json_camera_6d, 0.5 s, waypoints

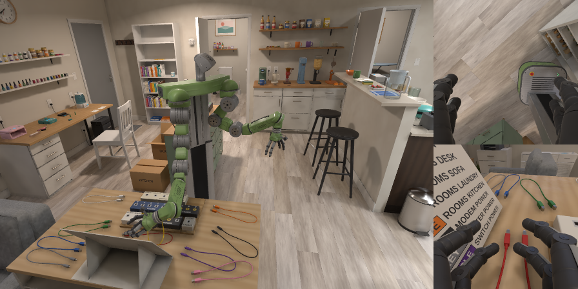R -449 441 1242, -89 43 12, -8 -42 90, 56, tips 18 -41 147, 18 31 150, -18 18 147, -18 -18 147. L 423 46 1728, 3 90 43, -79 29 -54, 126, tips 18 74 147, 18 -74 147, -18 -74 147, -18 74 147. Base. Camera 1775, -4 -90 -43
{"right": {"position": [-0.449, 0.441, 1.242], "rotation": [-0.439, -0.799, -0.411, -0.080, -0.421, 0.904], "gripper": 0.056, "thumb": [0.018, -0.041, 0.147], "index": [0.018, 0.031, 0.150], "middle": [-0.018, 0.018, 0.147], "ring": [-0.018, -0.018, 0.147]}, "left": {"position": [0.423, 0.046, 1.728], "rotation": [0.610, 0.320, -0.725, -0.792, 0.286, -0.539], "gripper": 0.126, "thumb": [0.018, 0.074, 0.147], "index": [0.018, -0.074, 0.147], "middle": [-0.018, -0.074, 0.147], "ring": [-0.018, 0.074, 0.147]}, "base": [0.000, 0.000, 0.000]}

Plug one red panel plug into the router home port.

{"right": {"position": [-0.480, 0.482, 1.257], "rotation": [-0.439, -0.790, -0.427, -0.123, -0.418, 0.900], "gripper": 0.056, "thumb": [0.018, -0.042, 0.147], "index": [0.018, 0.031, 0.150], "middle": [-0.018, 0.018, 0.146], "ring": [-0.018, -0.018, 0.147]}, "left": {"position": [0.422, 0.046, 1.728], "rotation": [0.610, 0.319, -0.725, -0.792, 0.285, -0.540], "gripper": 0.126, "thumb": [0.018, 0.074, 0.147], "index": [0.018, -0.074, 0.147], "middle": [-0.018, -0.074, 0.147], "ring": [-0.018, 0.074, 0.147]}, "base": [0.000, 0.000, 0.000]}
